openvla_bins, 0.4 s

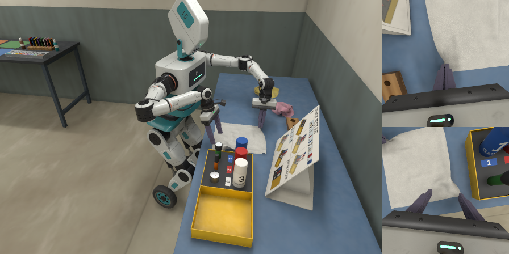R 137 51 1378, 28 84 47, -46 55 -70, 86. L 411 -9 1528, 0 87 50, -98 -9 16, 2. Base. Camera 888, -1 -82 -57

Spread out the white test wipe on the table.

117 136 128 115 99 92 184 128 128 128 128 128 128 5 128 128 128
